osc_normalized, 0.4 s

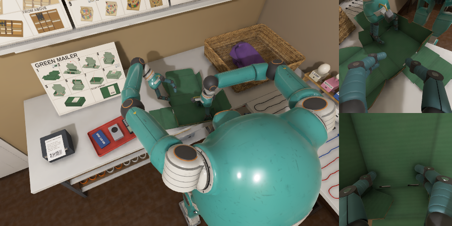R 396 -80 18, 1 1 -100, 98 -18 1, 87, tips 0 -52 145, 12 49 146, -12 54 146. L 500 77 117, -48 -56 -67, -58 78 -24, 49, tips 0 30 146, 12 -28 147, -12 -44 146. Base. Camera -119 346 936, 52 -22 -83, -37 -93 2

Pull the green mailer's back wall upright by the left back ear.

[0.000, 0.000, 0.000, 0.000, 0.000, 0.000, -0.33, 0.000, -0.020, 0.003, 0.000, 0.018, 0.002, 0.000, 0.013, 0.003, 0.058, 0.002, -0.006, 0.182, -0.249, -0.328, 0.39, 0.000, -0.031, -0.007, 0.000, 0.020, -0.003, 0.000, 0.068, 0.001, 0.000, 0.000, 0.000]
